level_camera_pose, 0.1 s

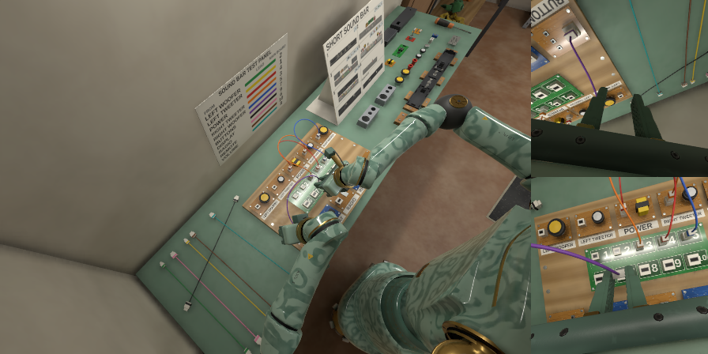R 141 744 386, -39 86 32, 63 0 77, 17. L 24 706 206, -35 89 28, -92 -29 -25, 35. Base. Camera 869, -6 87 49, 100 6 0
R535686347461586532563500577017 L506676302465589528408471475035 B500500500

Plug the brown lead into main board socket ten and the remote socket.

R535696346461586533564500577000 L491674306462586534412455514035
